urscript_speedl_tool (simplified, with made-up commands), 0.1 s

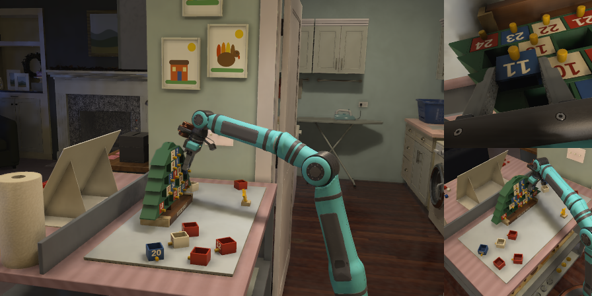R -151 446 1869, -34 94 7, -21 0 -98, 50. Base. Camera 638, 0 19 98, 100 -2 0

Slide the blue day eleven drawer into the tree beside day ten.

speedl(in_tool([0.009, -0.002, 0.002, 0.03, -0.01, -0.01]), a=5)
rq_move(116)
set_base([0.000, 0.000, 0.00])
